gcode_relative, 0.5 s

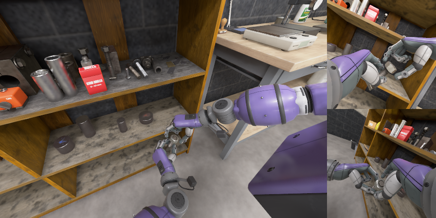R 454 -279 624, 14 32 -94, 73 60 31, 31, tips 15 14 125, 15 79 125, 7 43 72, -10 40 63. L 460 -267 585, 48 -81 -33, -86 -37 -35, 12, tips 15 -33 124, 23 -59 125, 7 -59 125, -10 -43 56. Head -36 42. Camera 215 -49 1083, 60 -44 -67, -59 -81 0

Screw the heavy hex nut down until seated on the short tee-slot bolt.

T1 G91 G1 X-0.2 Y-0.4 Z-0.1 A-3.0 B-4.5 C15.3 S32.0
T1 M100 (middle) 0.0 0.5 1.0
T2 G91 G1 X0.0 Y0.0 Z0.0 A0.0 B0.0 C0.0 S0.0
